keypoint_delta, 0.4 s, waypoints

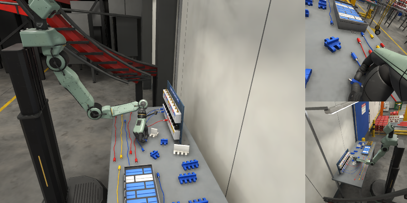R -47 876 1193, 24 97 -6, -47 6 -88, 1, tips 22 40 128, 25 66 131, 8 54 76, -13 52 68. Base. Camera 885, 0 43 90, 100 -1 0

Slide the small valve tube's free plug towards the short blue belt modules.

R522501465491502476491500487t501508496i501492496m500500500r500500500 B500500500
